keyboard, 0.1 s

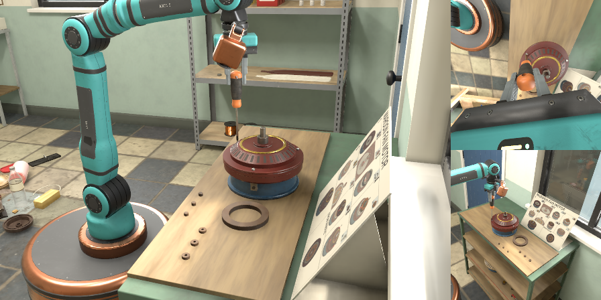R 17 330 1186, -1 100 0, 100 1 6, 31. Base. Camera 620, -1 41 91, 100 4 0

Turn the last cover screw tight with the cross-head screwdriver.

> a1 s1 q12 x31
